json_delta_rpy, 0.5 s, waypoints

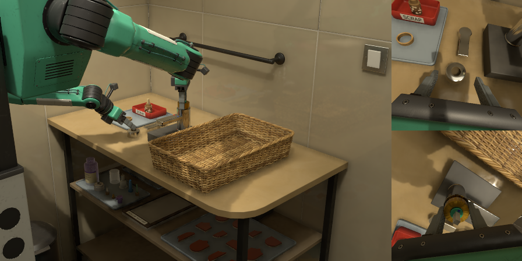R 688 63 149, -1 0 -100, -78 -63 1, 46. L 534 232 60, 71 -4 -71, -5 -100 1, 76. Base. Camera -596 -1286 771, 66 66 -37, 71 -71 0

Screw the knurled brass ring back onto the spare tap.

{"right": {"position": {"x": -0.2, "y": -2.0, "z": -0.3}, "rotation": {"roll": -0.5, "pitch": -0.6, "yaw": -59.8}, "grip": 0.33}, "left": {"position": {"x": -0.4, "y": -0.3, "z": 0.1}}, "base": {"forward": 0.0, "left": -0.1, "turn_left": 0.0}}
